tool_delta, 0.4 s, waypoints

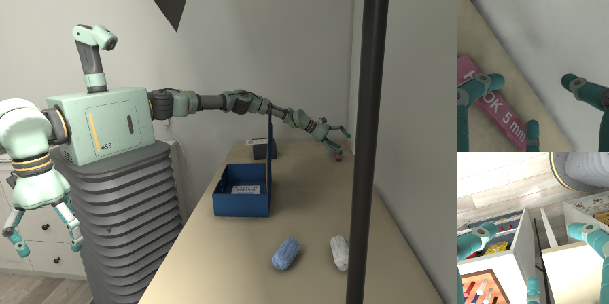R -377 323 492, -1 100 0, 83 0 56, 95, tips 0 -56 146, 48 27 146, -48 28 147. L 490 434 1262, 82 54 -19, 52 -84 -12, 77, tips 0 47 146, 40 -23 147, -40 -23 147. Base. Camera 1273, -3 32 95, 100 9 0

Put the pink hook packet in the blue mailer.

R500500500500500500501t500500500i500500500m500500500 L497486505502500500501t500500500i500500500m500500500 B500500500
